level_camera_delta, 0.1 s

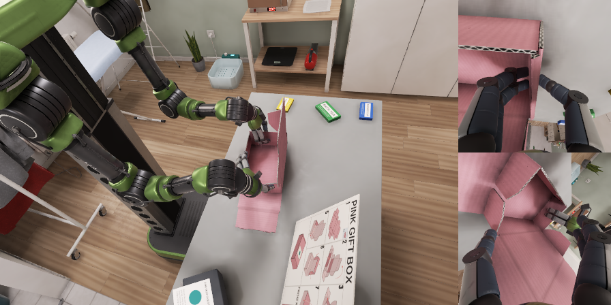R -52 755 497, 18 65 74, -58 -54 61, 126, tips 0 -73 146, 12 74 146, -12 72 147. L -9 846 721, 30 95 -12, 26 3 96, 9, tips 0 11 143, 12 -15 144, -12 -13 144. Base. Camera 1769, -15 78 61, 98 19 0

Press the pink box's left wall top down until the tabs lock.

R510496518505511510489t500508501i500494501m500496501 L501502501500500500492t500485492i500508499m500512495 B500500500
